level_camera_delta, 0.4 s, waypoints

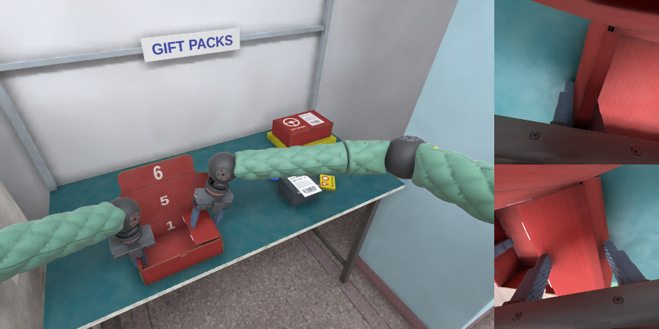R -128 692 598, -31 94 -16, 83 35 42, 70. L -317 758 500, 0 100 0, 89 0 46, 9. Base. Camera 773, 0 61 79, 100 -1 0

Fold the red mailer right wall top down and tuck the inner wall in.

R499518499516500470492 L500500500500500500499 B500500500
